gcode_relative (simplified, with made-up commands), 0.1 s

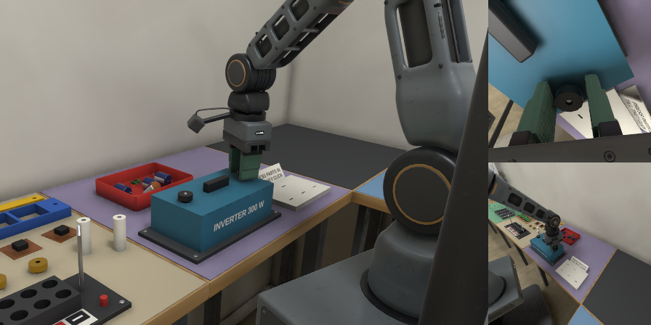R 434 38 93, 0 0 -100, 99 -13 0, 32. Base. Camera -208 537 378, 75 -58 -32, -59 -80 7

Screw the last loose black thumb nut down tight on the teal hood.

G91 G1 X-0.2 Y0.2 Z0.4 A-0.2 B-0.1 C12.8 S32.3
